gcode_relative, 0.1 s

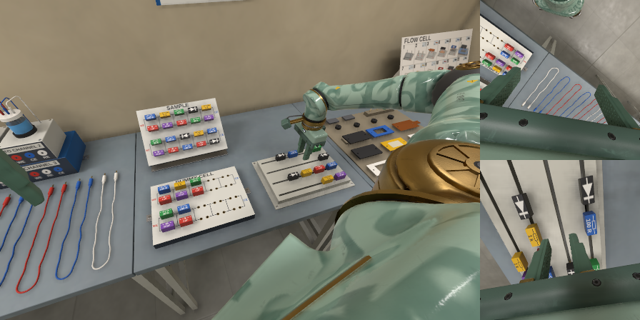R 318 -580 88, -1 0 -100, 90 -43 -1, 28. L 340 76 414, 0 0 -100, 0 100 0, 110. Base. Head -44 46. Camera 94 -56 596, 50 -48 -72, -69 -72 0

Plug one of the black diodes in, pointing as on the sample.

T1 G91 G1 X-8.8 Y-20.4 Z-1.3
